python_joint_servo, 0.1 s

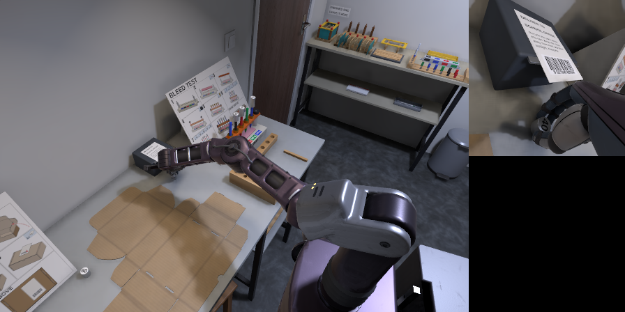R joints 88 38 -122 50 -110 61 -85, 618 -417 17, 0 0 -100, 37 -93 0, 14, tips 12 26 104, 21 52 105, 5 53 105, -8 34 52, -17 33 47. Torso joints 710. Base. Camera 155 226 843, 23 -69 -69, -94 -34 3
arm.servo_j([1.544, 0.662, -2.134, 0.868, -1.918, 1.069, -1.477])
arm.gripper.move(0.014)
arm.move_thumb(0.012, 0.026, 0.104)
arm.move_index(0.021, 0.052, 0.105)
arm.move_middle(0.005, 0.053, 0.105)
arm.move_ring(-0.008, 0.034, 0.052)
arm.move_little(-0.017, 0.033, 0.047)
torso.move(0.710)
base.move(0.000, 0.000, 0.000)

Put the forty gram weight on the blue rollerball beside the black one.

arm.servo_j([1.549, 0.663, -2.134, 0.870, -1.917, 1.072, -1.479])
arm.gripper.move(0.000)
arm.move_thumb(0.014, 0.038, 0.101)
arm.move_index(0.019, 0.046, 0.103)
arm.move_middle(0.005, 0.048, 0.104)
arm.move_ring(-0.008, 0.034, 0.051)
arm.move_little(-0.017, 0.033, 0.045)
